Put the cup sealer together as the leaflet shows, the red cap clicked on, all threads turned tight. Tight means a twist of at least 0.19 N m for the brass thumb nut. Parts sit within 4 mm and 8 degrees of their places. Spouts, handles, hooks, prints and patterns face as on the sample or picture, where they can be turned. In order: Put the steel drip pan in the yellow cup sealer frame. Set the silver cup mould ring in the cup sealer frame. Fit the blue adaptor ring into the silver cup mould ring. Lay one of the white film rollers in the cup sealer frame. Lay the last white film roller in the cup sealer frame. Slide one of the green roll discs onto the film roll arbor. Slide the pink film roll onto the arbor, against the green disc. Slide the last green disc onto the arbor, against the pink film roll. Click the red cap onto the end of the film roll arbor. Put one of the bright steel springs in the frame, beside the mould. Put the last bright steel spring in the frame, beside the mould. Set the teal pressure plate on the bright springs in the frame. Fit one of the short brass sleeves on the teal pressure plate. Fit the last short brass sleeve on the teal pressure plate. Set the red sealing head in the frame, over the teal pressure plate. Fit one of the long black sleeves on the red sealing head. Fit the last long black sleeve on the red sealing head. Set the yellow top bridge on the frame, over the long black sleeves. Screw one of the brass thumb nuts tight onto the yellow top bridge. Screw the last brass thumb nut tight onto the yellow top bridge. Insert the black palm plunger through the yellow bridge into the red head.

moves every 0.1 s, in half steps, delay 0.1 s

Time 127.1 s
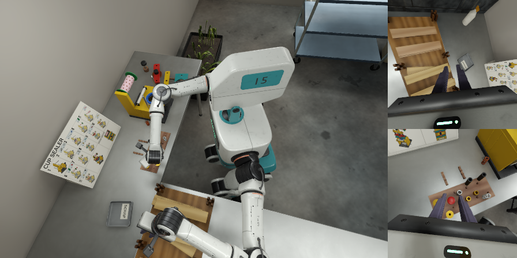C562 R410786358465586536570499571038e441707406 L433726256450586491418456536025e528700234

hold
hold
R499512499
R499524499497502500500
R500538500
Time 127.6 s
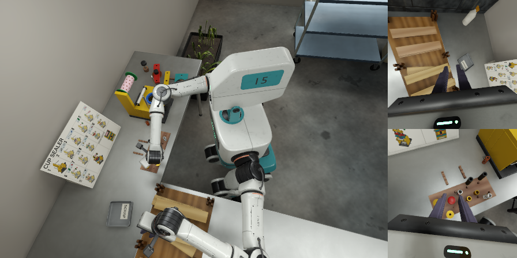C562 R409788358465587535571500571038e441708406 L433726256450586491418456536025e528700234

R499544501
R500538500
R500526500
R500512500
hold
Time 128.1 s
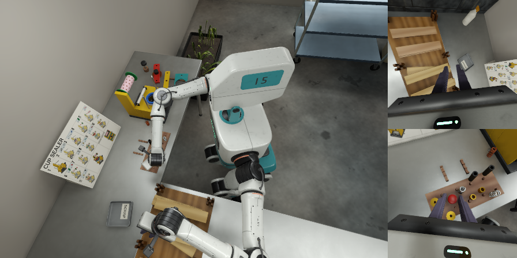C562 R409797358465587535571500570038e441713405 L433726256450586491418456536025e528700234

hold
R500500500500500500462
hold
hold
hold
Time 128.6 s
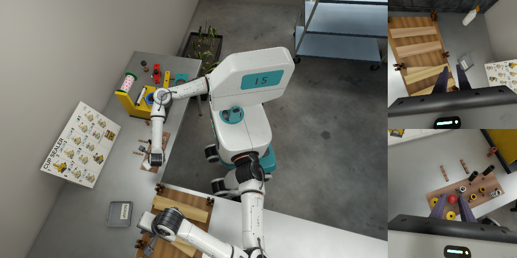C562 R409797358465587535571500570038e441713405 L433726256450586491418456536025e528700234

hold
hold
hold
hold
hold
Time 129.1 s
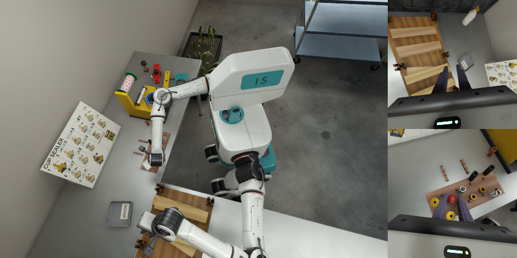C562 R409797358465587535571500570029e441713405 L433726256450586491418456536025e528700234

hold
hold
hold
hold
hold
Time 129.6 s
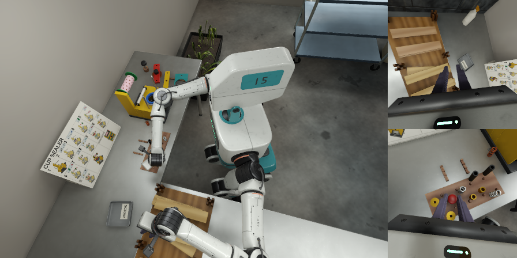C562 R409797358465587535571500570029e441713405 L433726256450586491418456536025e528700234

hold
hold
hold
R500486500
R500470503499500501500
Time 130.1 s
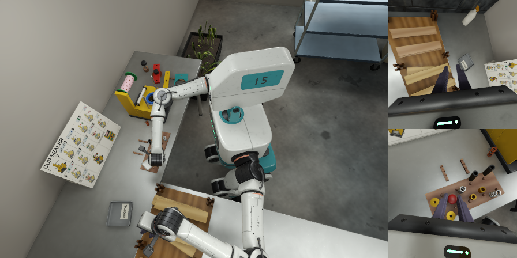C562 R409795358465587535571500570029e441712405 L433726256450586491418456536025e528700234

R498448518493500501500
R497432535487502501500
R495424556482504501500
R495424569477504502500
R495426575476504503500
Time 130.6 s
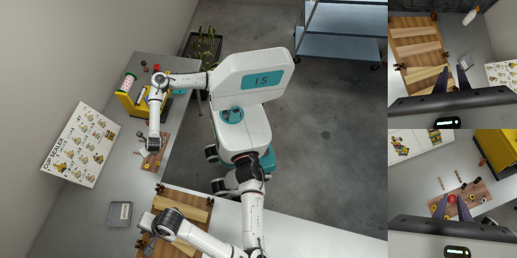C562 R408778370463590523572512569029e439700428 L433726256450586491418456536025e528700234

R494426576474504502500
R492426575474504502500
R492426575474504502500e544478625
R492426575476504503500
R494424573476504503500
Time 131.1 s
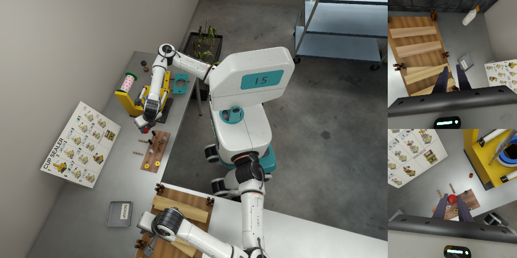C562 R407757390461592501573531561029e450694463 L433726256450586491418456536025e528700234

R492424575474504502500
R494424576474504502500
R494424576476504503500
R492424575476504503500
R492424575474504502500
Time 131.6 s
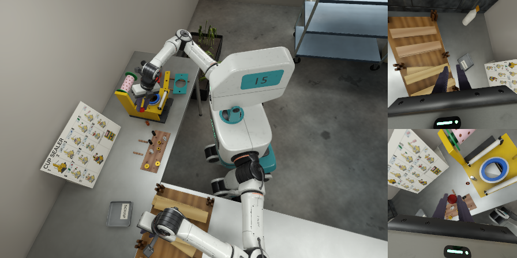C562 R405736411458588480574547549029e469698488 L433726256450586491418456536025e528700234

R492424575474504502500
R491428579473504503500
R489434583471504504500
R485446590470504503500
R480464594469504504500
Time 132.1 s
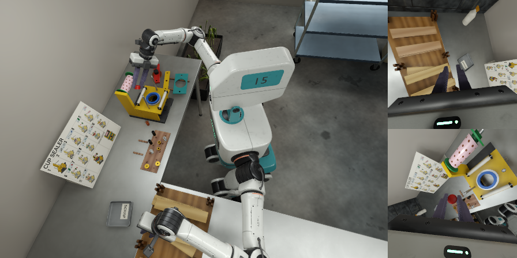C562 R403717434454578458574560531029e484706499 L433726257450586491418456536025e528700234

R474488597466504504500
R473508598466506504500
R472530594469506504500
R471548586471504504500
R468560581471504504500
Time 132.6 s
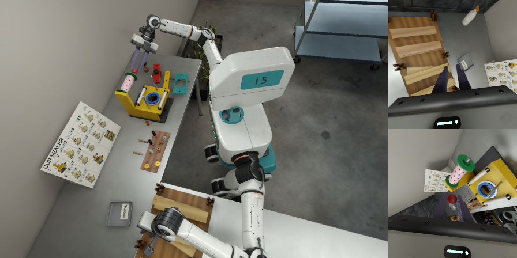C562 R396721460449560438572569508029e497714504 L433726256450586491418456536025e528700234

R470566576473504503500
R470568574476504503500
R468568572476504503500
R470564568476504503500
R475554561479504503500
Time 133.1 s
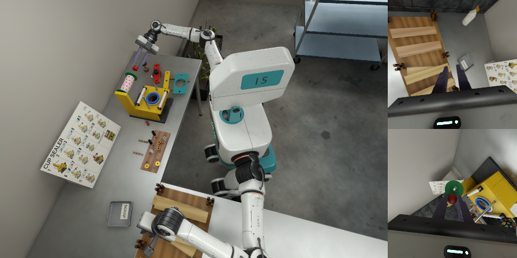C562 R388739480446541427569571488029e495716503 L433726257450586491418456536025e528700234

R484538545486504502500
R489524526493502501500
R495510513
hold
R500500500
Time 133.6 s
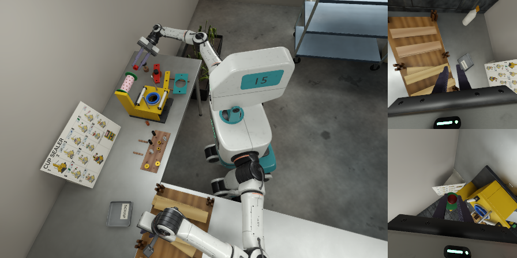C562 R385745487444535425568571482029e488717501 L433726256450586491418456536025e528700234

hold
hold
R498500489497500500500
R495500477
R492500467
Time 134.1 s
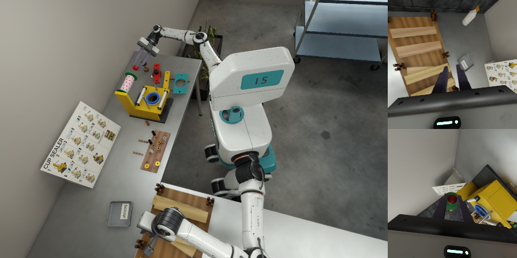C562 R385745485444534424568570481029e488717501 L433726257450586491418456536025e528700234

R490500463
R492500467
R494500478
R496500484
R496500484
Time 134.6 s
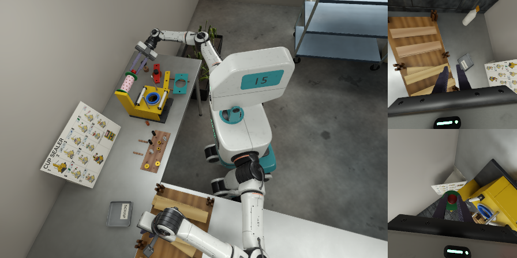C562 R382745477444534424568570481029e490717502 L433726257450586491418456536025e528700234

R496500484
R496500487
hold
hold
hold
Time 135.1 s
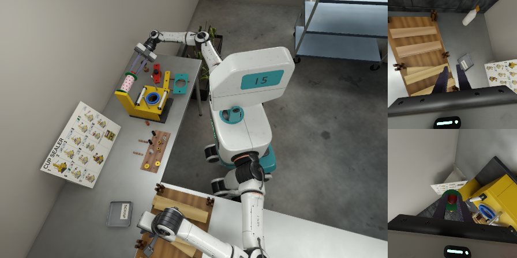C562 R382745474444534424568570481029e491717502 L433726257450586491418456536025e528700234

hold
hold
hold
hold
hold
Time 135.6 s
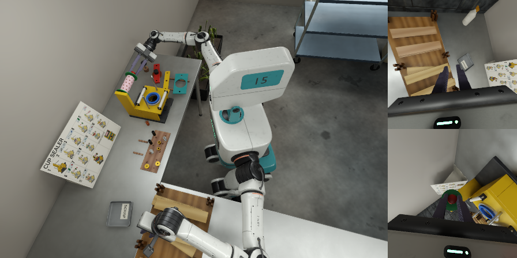C562 R382745474444534424568570481029e491717502 L433726257450586491418456536025e528700234

hold
R500500497
R498500491
R496500484
R495500477
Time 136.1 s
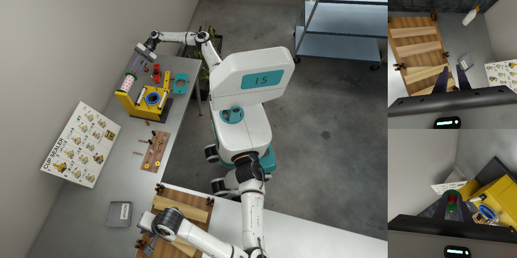C562 R382745474443534425568570481029e491717502 L433726257450586491418456536025e528700234

R493500469
R490500460
R489500453
R487500444 L499504496
R484500438 L499504493
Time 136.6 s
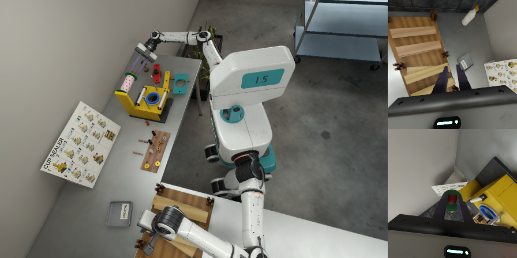C562 R382745474441535427568571479029e493717503 L434726257450586491418456537025e528700234

R484500438
hold
hold
hold
hold
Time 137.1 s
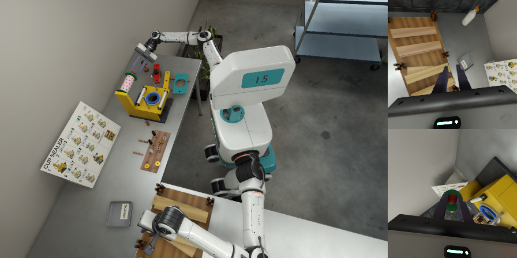C562 R382745474441535427568571479029e493717503 L434725257450586491418456537025e528700234

R484500438
R486500440 L494506497
hold
R487500447
R489500456
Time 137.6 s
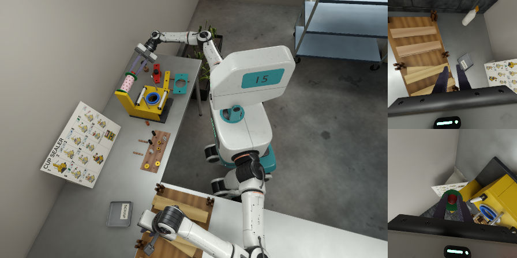C562 R382745474441535427568571479029e493717503 L434725257450586491418456536025e528700234

R493500471
R496500487
R499500496
R501500504 L497502500
R501500507
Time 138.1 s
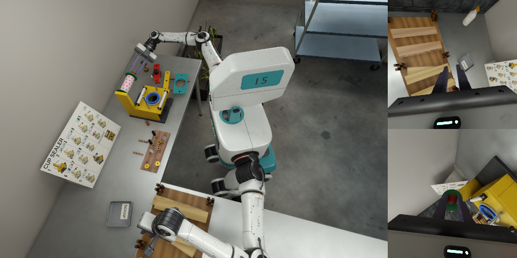C562 R382745474444534425568570480029e491717502 L434726256450586491418456536025e528700234

R502500509 L499500501
hold
hold
R502500509503500500514
hold
